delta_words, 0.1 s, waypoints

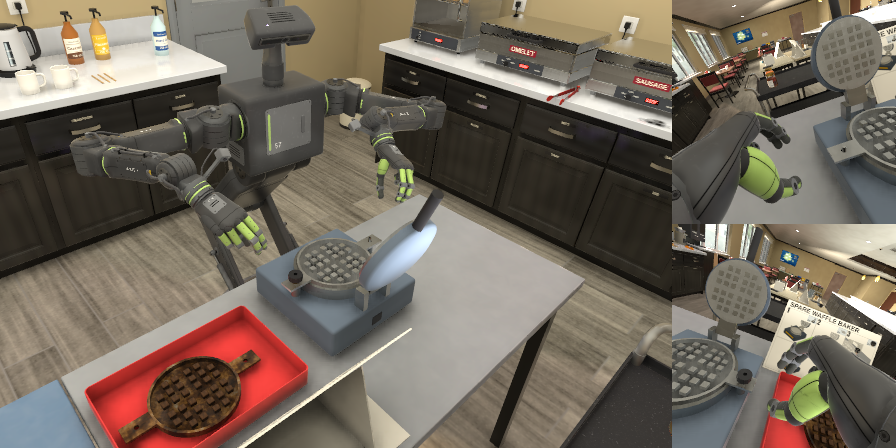R -154 643 855, 46 89 -1, 60 -32 -73, 44, tips 15 18 125, 24 76 125, 6 77 125, -10 40 66, -21 39 59. L 173 669 1124, -10 88 -46, -70 26 66, 48, tips 15 -16 124, 24 -78 125, 7 -79 126, -10 -40 66, -21 -39 59. Base. Camera 877, 2 56 83, 100 -4 0

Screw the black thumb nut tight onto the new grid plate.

done
